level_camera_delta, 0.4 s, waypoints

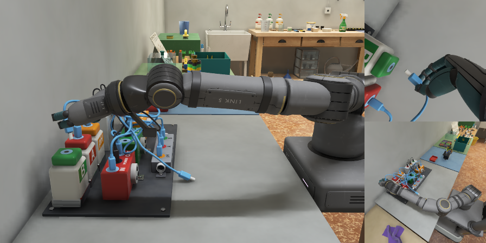R -226 221 641, -65 35 67, -71 0 -70, 7, tips 13 28 104, 18 50 106, 4 45 105. Base. Camera 415, 0 33 94, 100 0 0

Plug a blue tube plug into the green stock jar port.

R492513502501501501493t501511497i499491497m500496498 B500500500
